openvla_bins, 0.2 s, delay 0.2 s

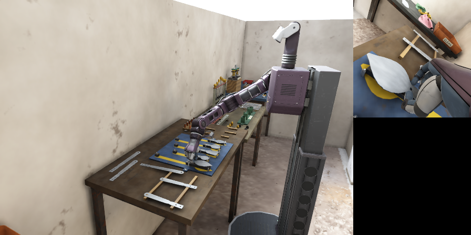R 89 231 1221, 2 97 26, -47 24 -85, 7, tips 15 25 90, 15 52 92, 5 37 56, -8 35 50, -18 34 46. Base. Camera 1462, 1 -95 -32

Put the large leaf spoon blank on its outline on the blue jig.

128 130 128 129 125 127 0 128 128 128 128 128 128 128 128 128 128 128 128 128 128 128 128 128 128
